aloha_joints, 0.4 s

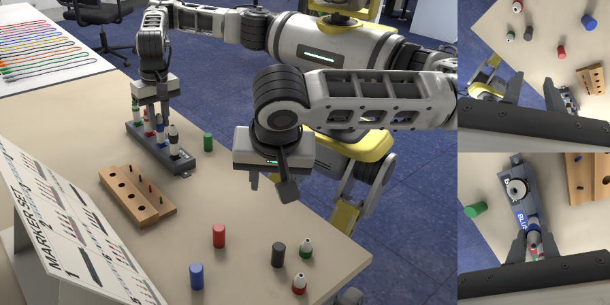R joints 93 79 -91 127 -88 91 152, 336 -311 101, 0 0 -100, 97 -24 0, 25. L joints 110 31 -102 77 -51 96 82, 453 123 209, -31 -22 -92, 58 -82 0, 35. Torso joints 344. Base. Camera 854 387 601, -62 -54 -57, -66 75 1
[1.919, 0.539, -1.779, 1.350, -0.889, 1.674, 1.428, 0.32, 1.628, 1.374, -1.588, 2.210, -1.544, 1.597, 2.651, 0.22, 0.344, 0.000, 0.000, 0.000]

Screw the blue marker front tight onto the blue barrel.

[1.920, 0.540, -1.779, 1.351, -0.889, 1.674, 1.428, 0.32, 1.614, 1.373, -1.575, 2.211, -1.546, 1.599, 2.931, 0.36, 0.344, 0.000, 0.000, 0.000]
